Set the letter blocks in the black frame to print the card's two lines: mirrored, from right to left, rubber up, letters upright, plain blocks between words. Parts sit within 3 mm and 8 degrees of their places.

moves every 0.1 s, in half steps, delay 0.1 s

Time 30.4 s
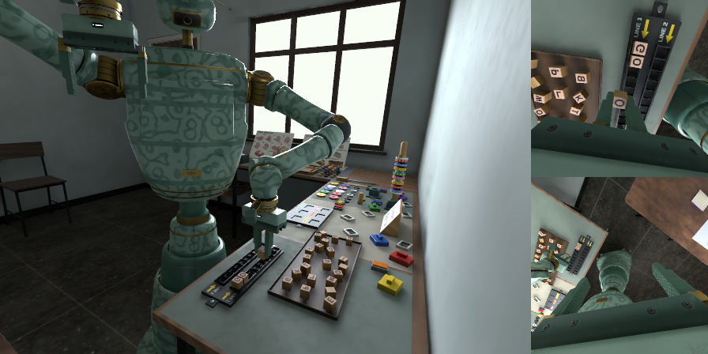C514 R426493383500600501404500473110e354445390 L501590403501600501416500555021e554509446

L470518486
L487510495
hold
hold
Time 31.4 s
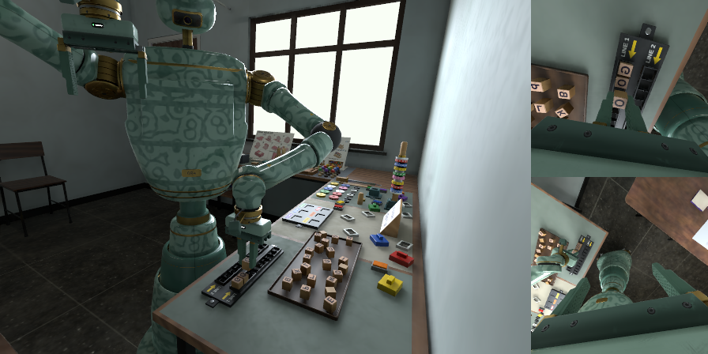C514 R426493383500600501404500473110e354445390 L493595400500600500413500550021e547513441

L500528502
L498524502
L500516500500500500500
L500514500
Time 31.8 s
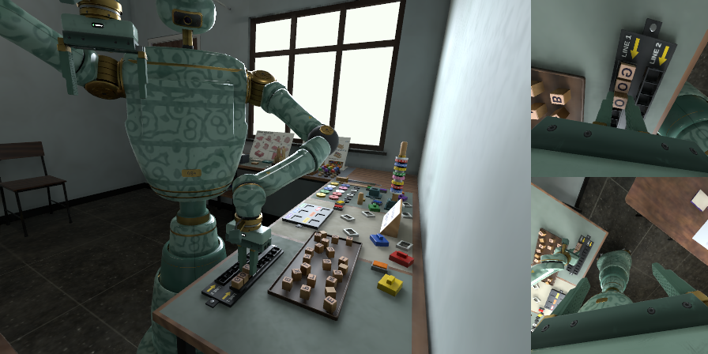C514 R426493383500600501404500473110e354445390 L493601400500600500414500550021e546516442

L500514500
hold
L500502502
hold
hold
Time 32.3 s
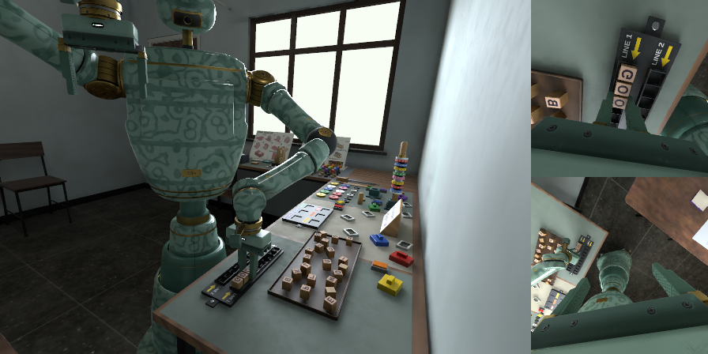C514 R426493383500600501404500473110e354445390 L493603400500600500413500550021e545517442

L500500500
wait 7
L500500500500500500510
hold
hold
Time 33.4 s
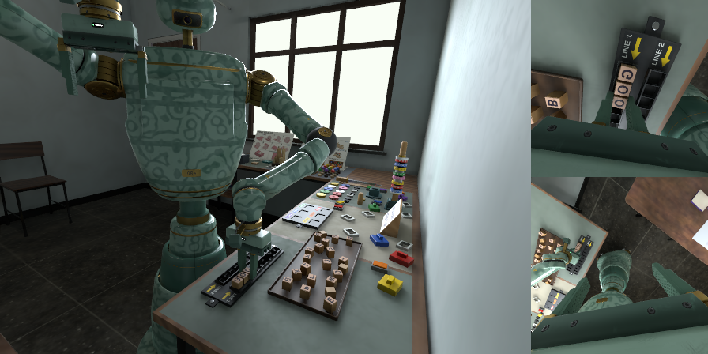C514 R426493383500600501404500473110e354445390 L493603400500600500414500550031e545517442

hold
L500492502
L500472502
L505454503500496500500
L521452512500482500500
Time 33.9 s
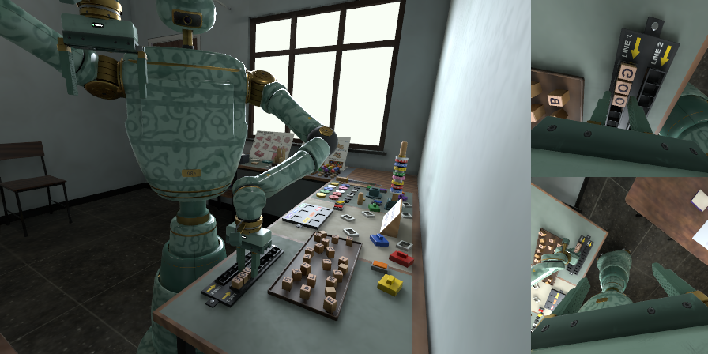C514 R426493383500600501404500473110e354445390 L494600400500600500414500550031e546516442

L542460524500466500500
L561470534500446500500
L572476538500428500500
L576478539500420500500
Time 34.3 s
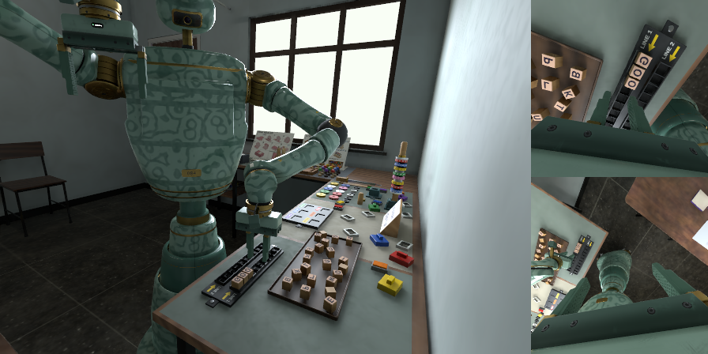C514 R426493383500600501404500473110e354445390 L502592404500600500404500527031e554510448

L576480541500420498500
L577484543502420498500
L577488543502420500500
L576492541500420500500
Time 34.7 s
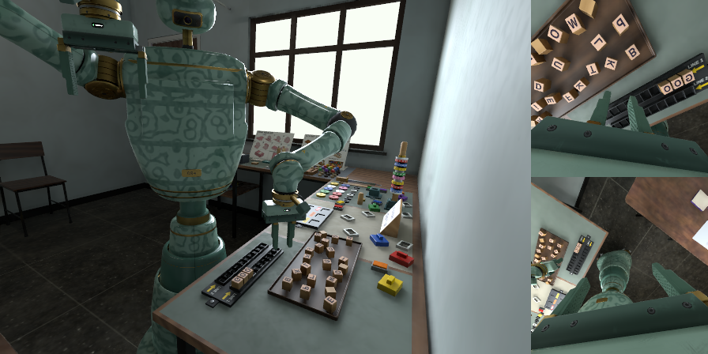C514 R426493383500600501404500473110e354445390 L519587412500600500405500468031e565505462

L576496541500420500500
L578500540500420500500
L578504540500420498500
L576510541500420498500
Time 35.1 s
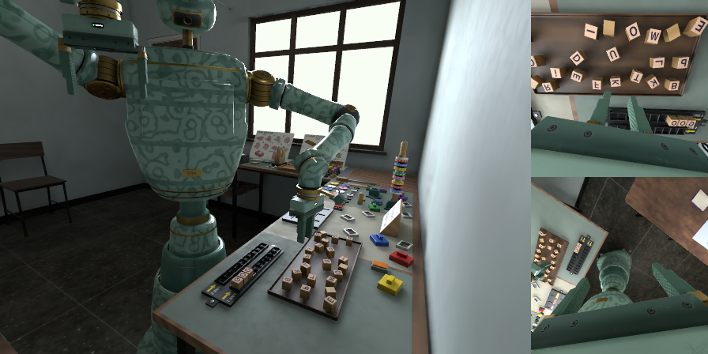C514 R426493383500600501404500473110e354445390 L536587421500600500440500420031e571499476

L574514541500424500500
L565514535500432500500
L551516528500444498500
L537514519500464498500
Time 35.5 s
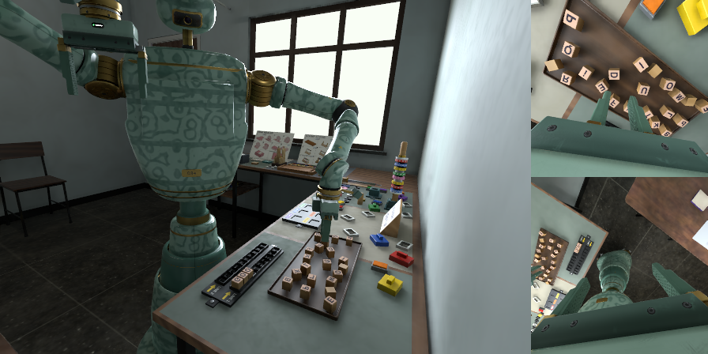C514 R426493383500600501404500473110e354445390 L552589429500600500493500400031e573495487

L521508512500482500500
L510502506
hold
hold
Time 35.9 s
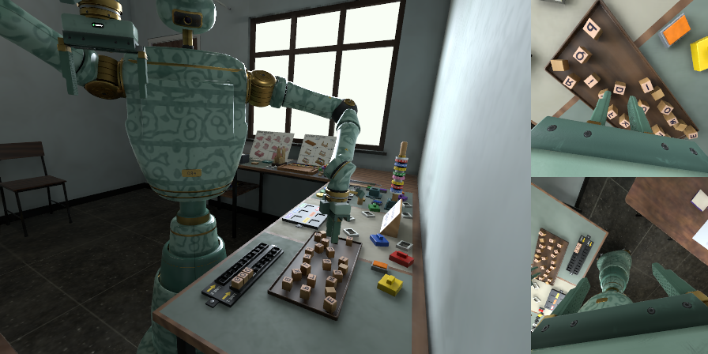C514 R426493383500600501404500473110e354445390 L558591432500600500511500401031e574494489

hold
hold
L500516500502498500500
L500532500
L500544500500498500500
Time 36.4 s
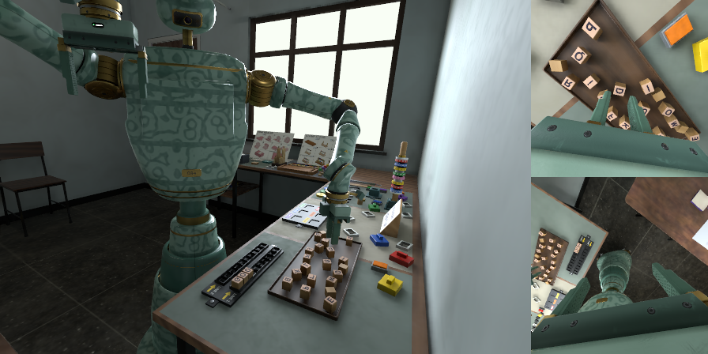C514 R426493383500600500404500473110e354445390 L558594432500600501512501401031e573494488

L500546500
L500538502e494516483
L500526502
L500512500
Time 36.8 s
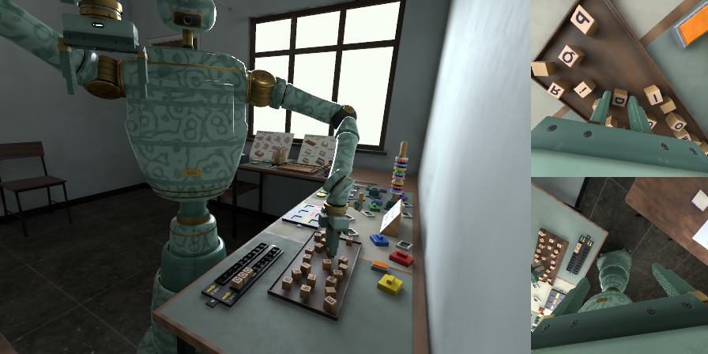C514 R426493383500600500404500473110e354445390 L558603432500600500512500401031e572499485

hold
L500500500
L500500500500498500482
hold
L500498500500500500500
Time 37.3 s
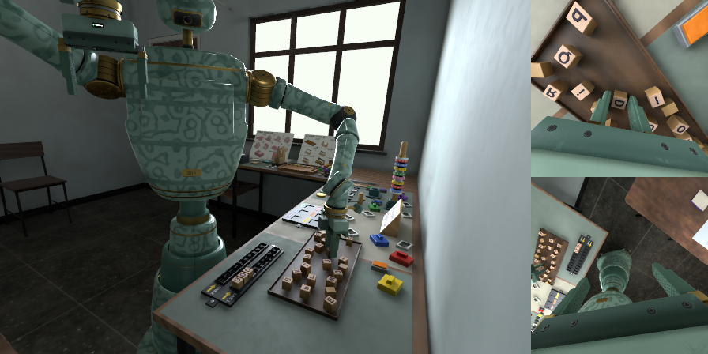C514 R426493383500600501404500473110e354445390 L558604432500600500513500401031e572500484

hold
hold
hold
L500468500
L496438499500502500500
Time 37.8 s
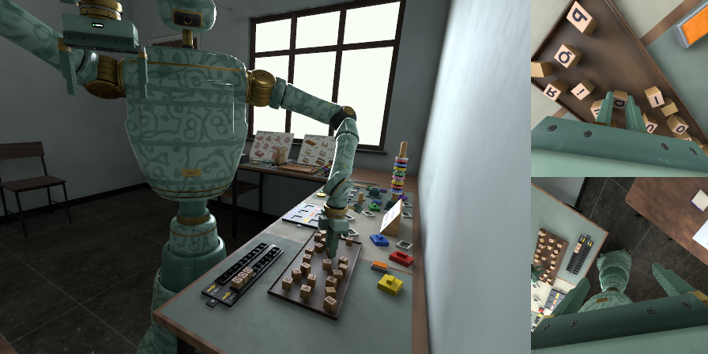C514 R426493383500600501404500473110e354445390 L558604432500600500513500401021e572500484

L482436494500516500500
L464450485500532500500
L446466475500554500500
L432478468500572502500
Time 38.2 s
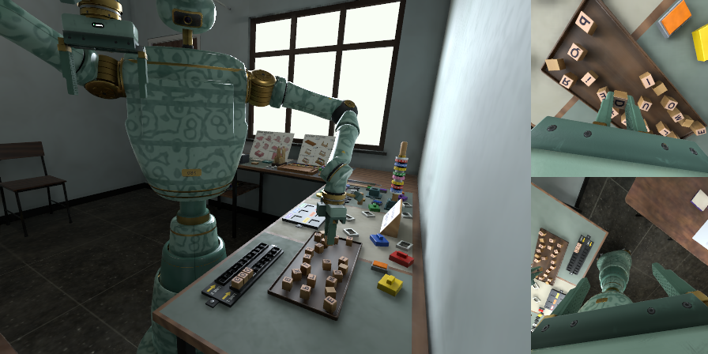C514 R426493383500600501404500473110e354445390 L554592430500600500501500400021e573495487

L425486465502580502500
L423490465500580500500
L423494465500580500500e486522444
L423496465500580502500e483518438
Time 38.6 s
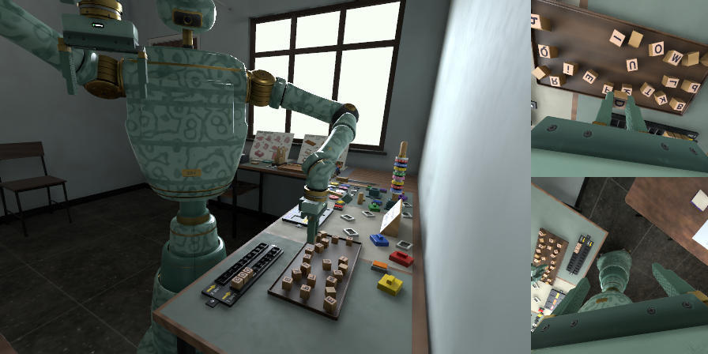C514 R426493383500600501404500473110e354445390 L538588423500600500447500415021e571499478

L423498465500580502500
L423500465500580502500
L423502465500580502500
L425504465500580500500
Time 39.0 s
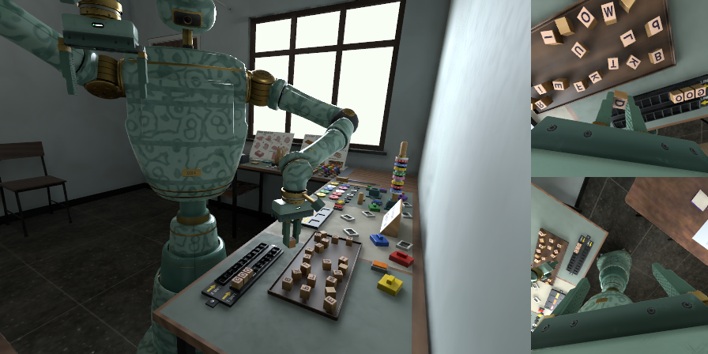C514 R426493383500600500404500473110e354445390 L521588416500600500408500461021e566504465

L425508465498580500500
L425512467500578502500
L436518471500570502500
L450524478500560500500
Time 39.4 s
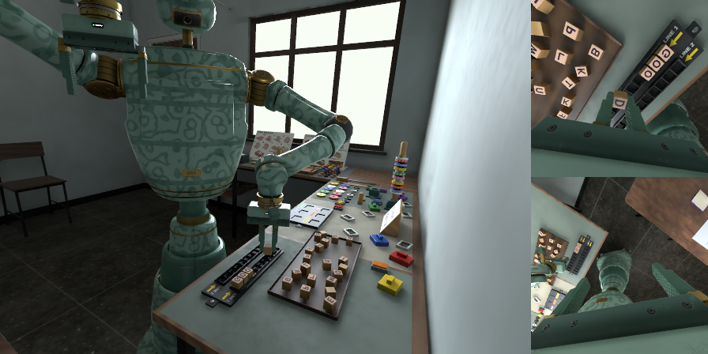C514 R426493383500600501404500473110e354445390 L505590408500600501402500520021e558509451

L466522487498538500500
L480514492498520500500
L491506498
hold
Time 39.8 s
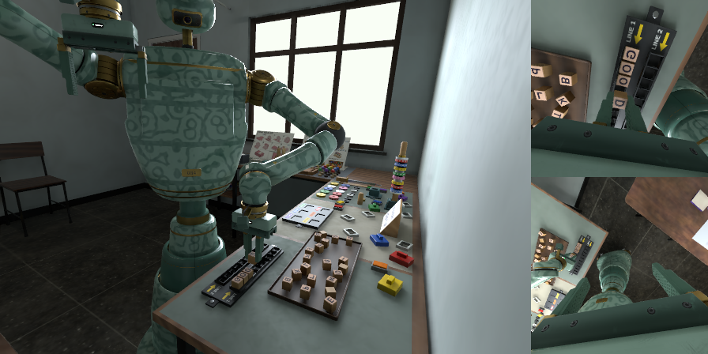C514 R426493383500600501404500473110e354445390 L496594405500600500413500549021e551513446

L500500500
hold
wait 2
L500504500
L500512500
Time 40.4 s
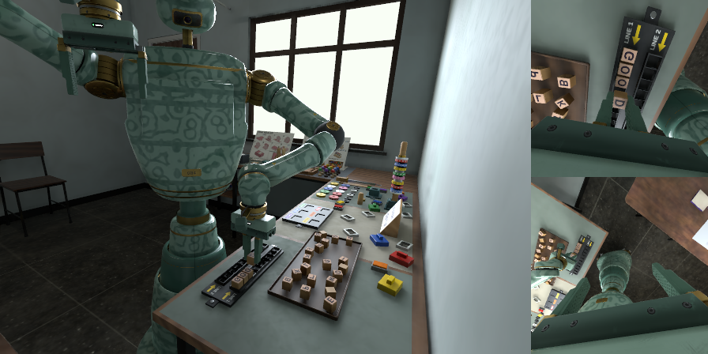C514 R426493383500600501404500473110e354445390 L496595405500600500413500550021e551513445

L500522500
L500530502
L500526502
L502518500
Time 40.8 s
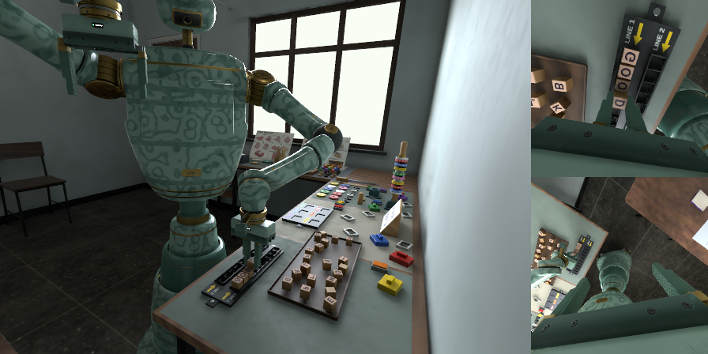C514 R426493383500600501404500473110e354445390 L496599405500600500413500550021e549516446

L500514500
L500514502
hold
L500502500
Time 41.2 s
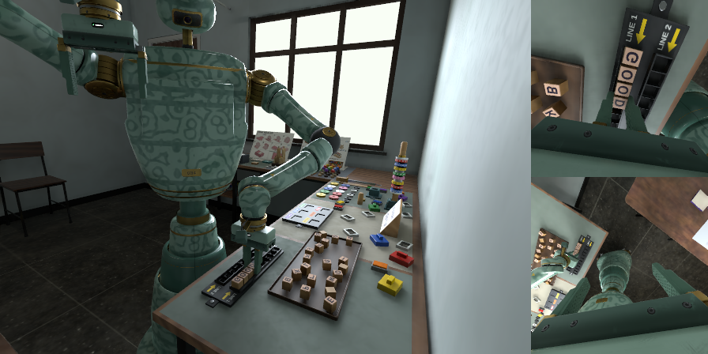C514 R426493383500600501404500473110e354445390 L496603405500600500413500550021e548517446

hold
hold
L500500500
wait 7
L500500500500500500510
hold
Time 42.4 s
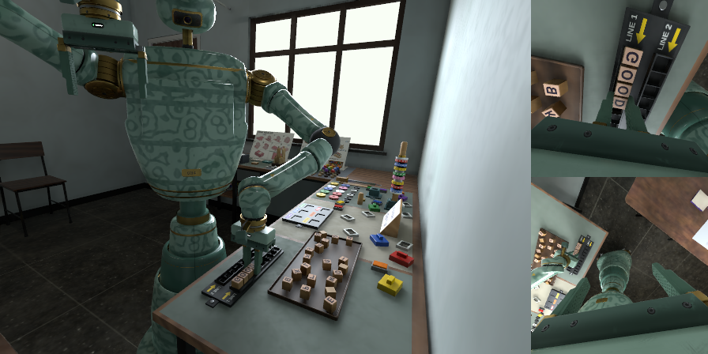C514 R426493383500600501404500473110e354445390 L496603405500600500413500550023e548517446

hold
hold
L500492502
L500472502
L506454501
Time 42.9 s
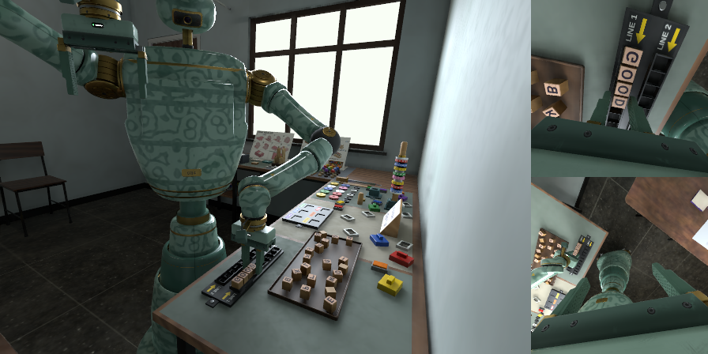C514 R426493383500600501404500473110e354445390 L496602405500600500413500550031e548517446

L529450504500502500500
L559454508
L584462511502504500500
L599470512
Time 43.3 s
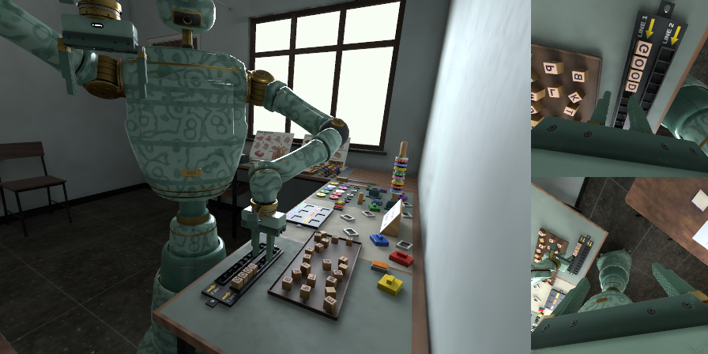C514 R426493383500600501404500473110e354445390 L505591405500600500414500551031e555511449

L605476512500504500500
L607480514500506500500
L607488514500506500500
L607496514500504500500
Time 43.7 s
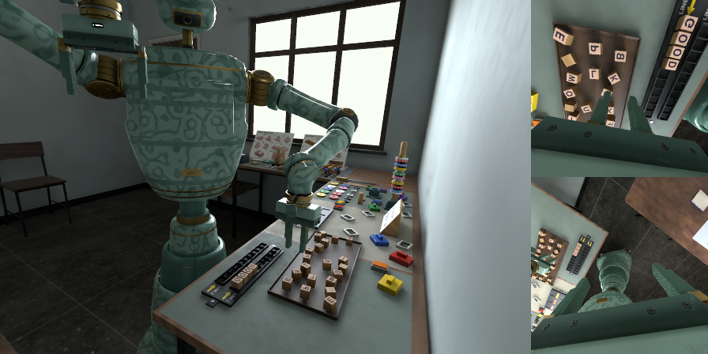C514 R426493383500600501404500473110e354445390 L528587408500600500416500554031e565503461

L609504513500504500500
L605510512500506500500
L590514511
L573516509500504500500
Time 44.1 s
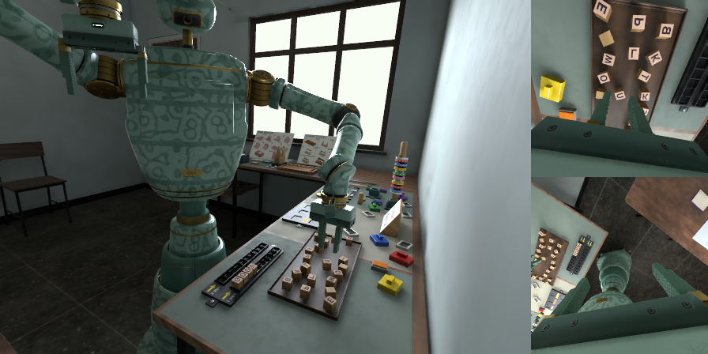C514 R426493383500600501404500473110e354445390 L551588410500600500418500557031e570499471

L550516506
L529512504
hold
L502500502
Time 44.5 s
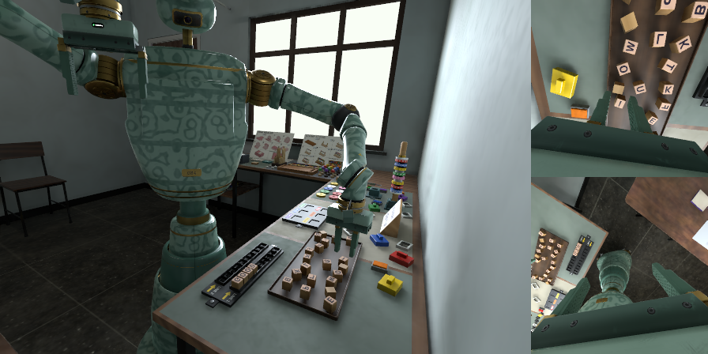C514 R426493383500600501404500473110e354445390 L561591411500600500419500558031e570499473

hold
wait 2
L500514500
L502530500
L502544500
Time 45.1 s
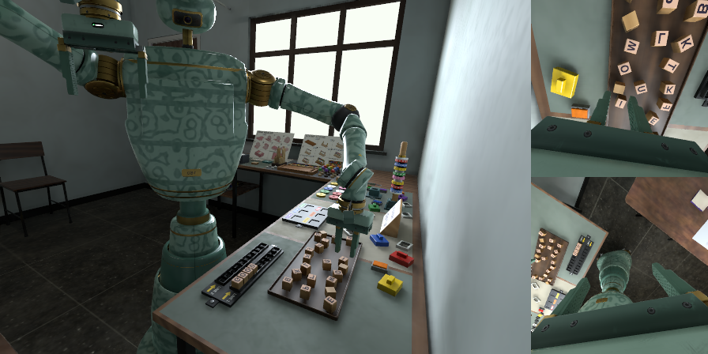C514 R426493383500600501404500473110e354445390 L561592411500600500419500558031e570500473

L502546502
L500538500
L498526500
L498514500
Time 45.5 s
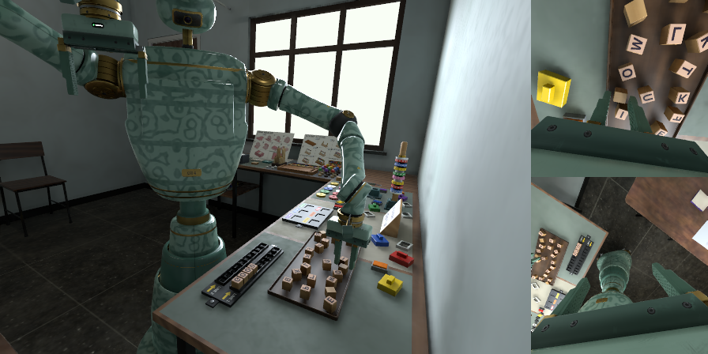C514 R426493383500600501404500473110e354445390 L562602411500600500419500558031e568505470

hold
hold
L500498502500500500482
hold
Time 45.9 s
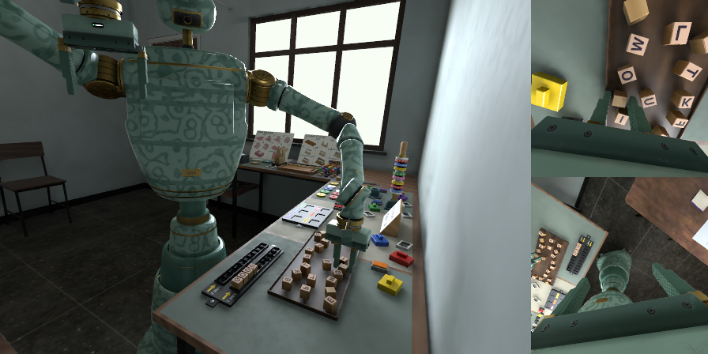C514 R426493383500600501404500473110e354445390 L561604411500600500419500558031e567506470

hold
hold
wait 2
L500468500e509478504
L494438499e517462513
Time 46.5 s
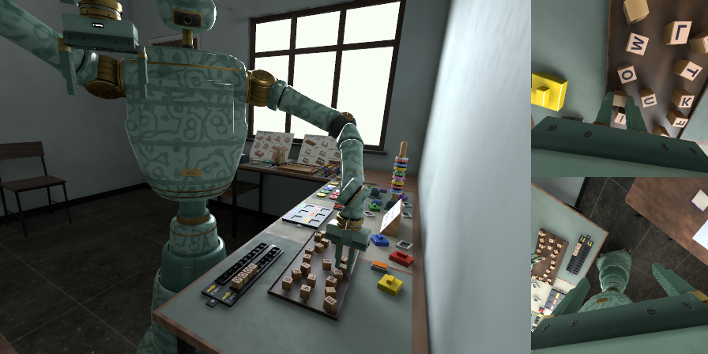C514 R426493383500600501404500473110e354445390 L562604411500600500419500558021e567506470

L467432499500498500500
L433444500
L401460497502496500500
L380478495502494500500
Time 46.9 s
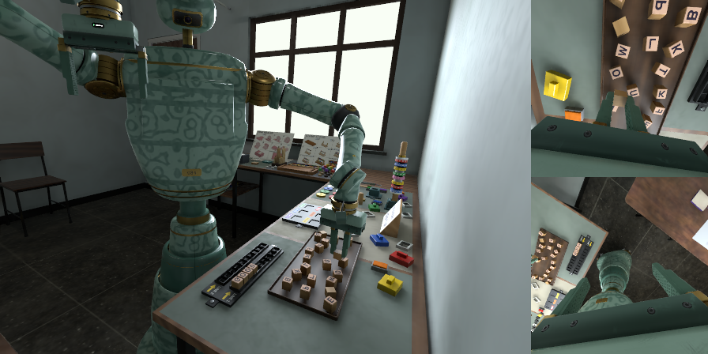C514 R426493383500600501404500473110e354445390 L554591411500600499418501558021e570499472

L370490495500494500500
L371496497500494500500
L371504497500494500500
L374510496500494502500
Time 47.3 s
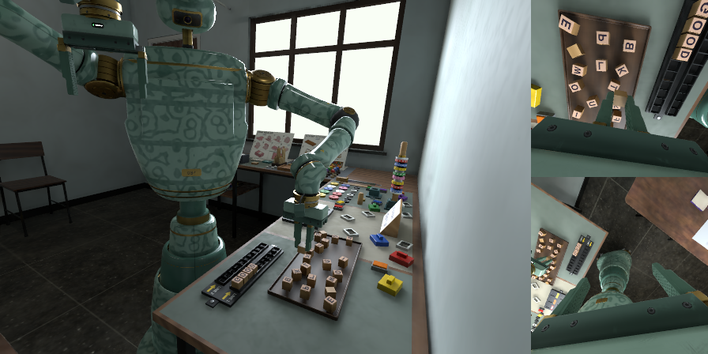C514 R426493383500600501404500473110e354445390 L528588410501600500416501554021e566503464

L391520497500496502500e456532440
L411526497500496500500
L442524498
L465520499
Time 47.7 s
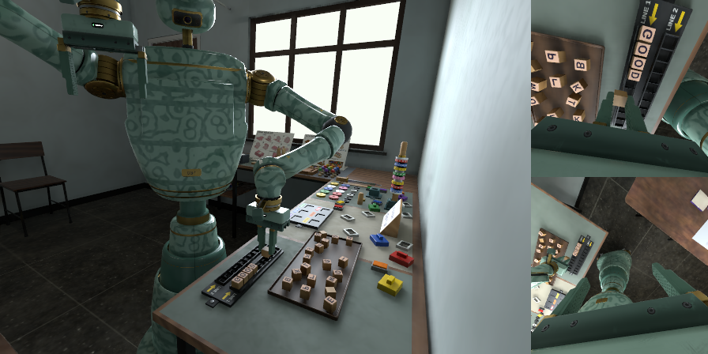C514 R426493383500600501404500473110e354445390 L504592410501600500414500551021e557510451

L485512499
L496504501
hold
hold
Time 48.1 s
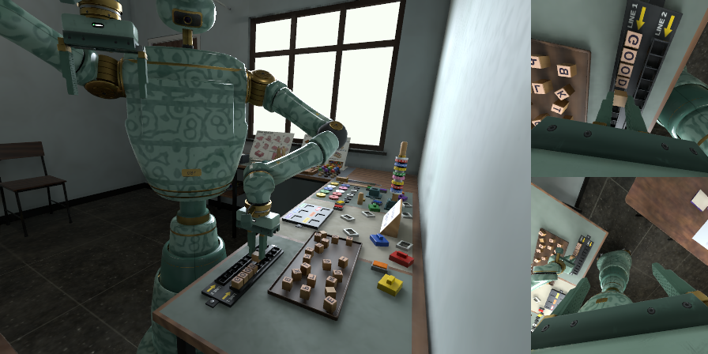C514 R426493383500600501404500473110e354445390 L499595410500600500414500550021e554513449

L500498500500498500500
hold
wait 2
L500506502
L500512502
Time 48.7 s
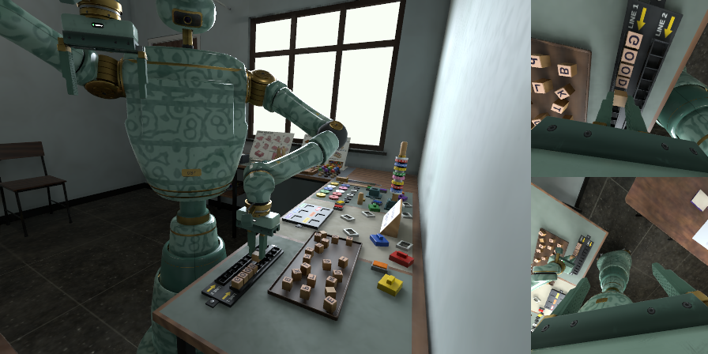C514 R426493383500600501404500473110e354445390 L499594409500600500413500550021e554513449

L500522502
L500526500
L500522500
L500516502
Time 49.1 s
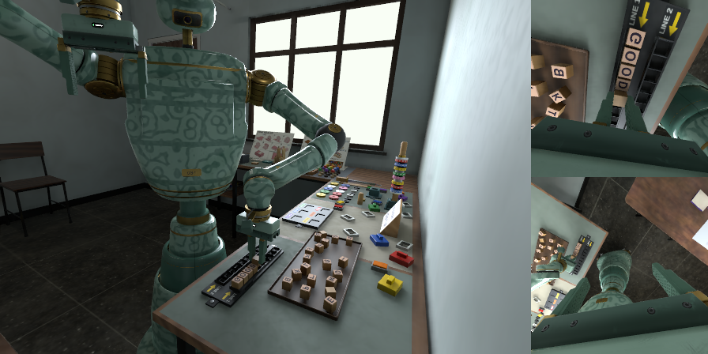C514 R426493383500600501404500473110e354445390 L499599410500600501413500550021e553515450

L500514502
L498514500
hold
L500502500
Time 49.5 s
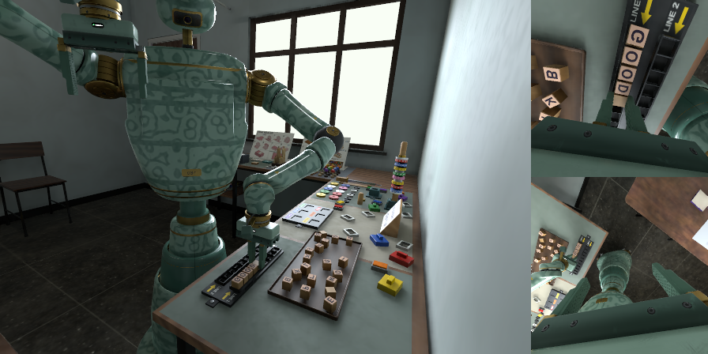C514 R426493383500600501404500473110e354445390 L499602410500600500413500550021e552517450

hold
hold
L500500500500500500490
hold
hold
hold
L500500500500500500510
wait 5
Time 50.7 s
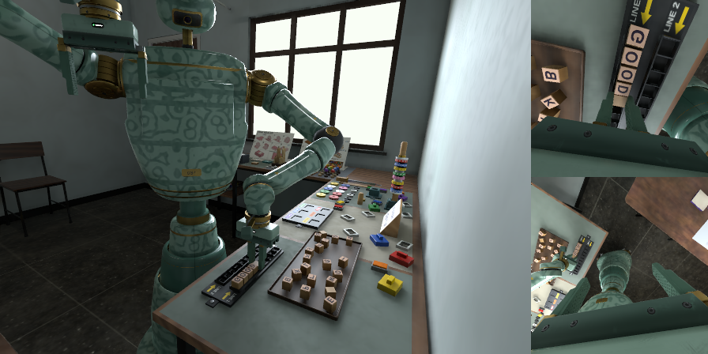C514 R426493383500600501404500473110e354445390 L499603410500600501413500550023e552517450

hold
hold
L500490502
L500468502
L510452498
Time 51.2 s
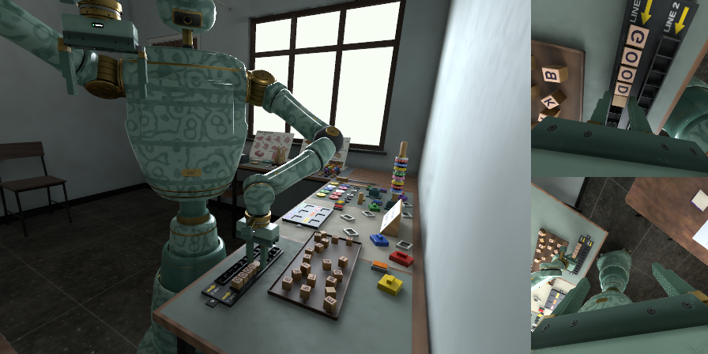C514 R426493383500600501404500473110e354445390 L499602410500600501413500550031e552516450

L534450489500502500500
L560458483500504500500
L583466476500506500500
L594474472500508500500
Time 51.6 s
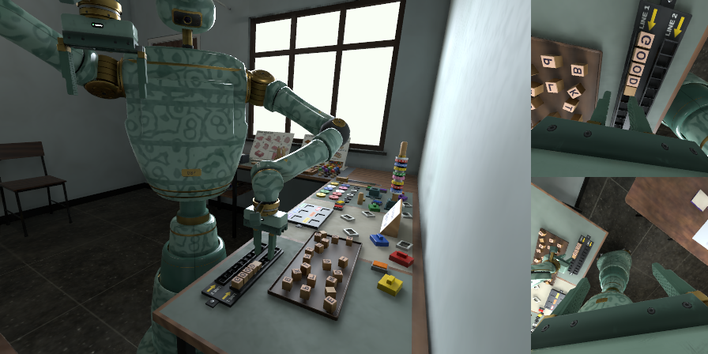C514 R426493383500600501404500473110e354445390 L508591407500600500414500552031e559508453

L600480470500508500500
L600488470500508500500
L600498470500508500500
L594504472500508500500
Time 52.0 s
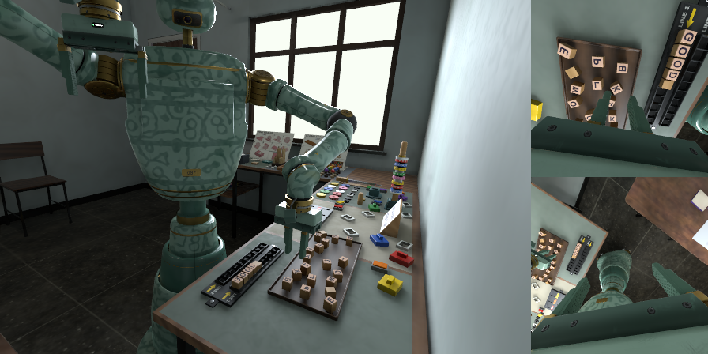C514 R426493383500600501404500473110e354445390 L527588401500600500417500556031e563504457

L581512476500508500500
L564514482
L543514489
L525508493498502498500
